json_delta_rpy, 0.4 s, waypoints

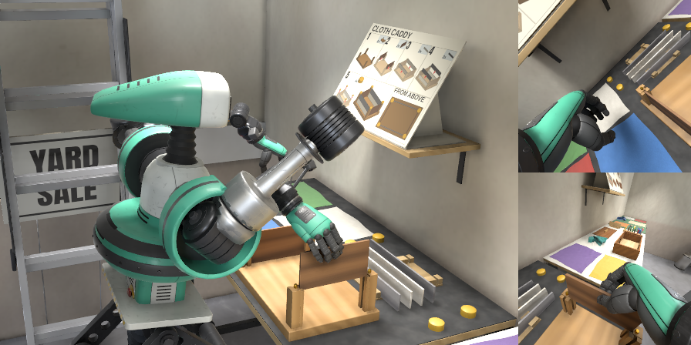R 379 -113 1009, 49 -5 -87, 11 -99 12, 0, tips 15 40 125, 21 56 125, 4 54 125, -13 52 122, -28 52 109. L 428 327 1028, 0 0 -100, -98 18 0, 30, tips 15 -25 125, 21 -70 126, 4 -70 125, -13 -69 121, -28 -72 109. Base. Camera -305 -1227 1660, 38 86 -34, 92 -40 2

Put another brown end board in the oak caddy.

{"right": {"position": {"x": -0.5, "y": 0.9, "z": -10.1}, "rotation": {"roll": 0.0, "pitch": 0.0, "yaw": 0.1}, "thumb": {"thumb_x": -0.1, "thumb_y": 37.1, "thumb_z": -20.1}, "index": {"index_x": -2.2, "index_y": -25.2, "index_z": -13.6}, "middle": {"middle_x": 0.5, "middle_y": -9.1, "middle_z": -4.2}, "ring": {"ring_x": 0.6, "ring_y": -3.2, "ring_z": -1.3}, "little": {"little_x": 0.4, "little_y": 0.7, "little_z": 0.0}}, "left": {"position": {"x": 0.0, "y": -0.1, "z": 0.1}, "grip": 0.32, "thumb": {"thumb_x": 0.0, "thumb_y": -0.2, "thumb_z": 0.0}, "index": {"index_x": 0.0, "index_y": -0.1, "index_z": 0.0}, "middle": {"middle_x": 0.0, "middle_y": -0.2, "middle_z": 0.0}, "ring": {"ring_x": 0.1, "ring_y": 0.1, "ring_z": 0.0}, "little": {"little_x": 0.0, "little_y": 0.8, "little_z": 0.2}}, "base": {"forward": 0.0, "left": 0.1, "turn_left": 0.0}}
